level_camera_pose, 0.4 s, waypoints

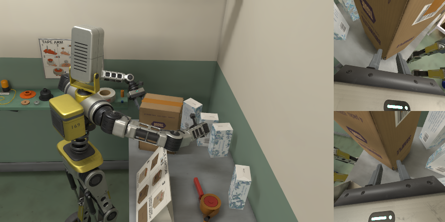R 171 1197 1533, -46 64 61, 80 0 61, 40. L -81 1198 1789, 47 64 -61, -79 0 -61, 40. Base. Camera 1400, 4 56 83, 100 -7 0
R543799633454564561580500561040 L480800697547564439421500439040 B500500500

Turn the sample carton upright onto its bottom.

R543791633454564561580500561040
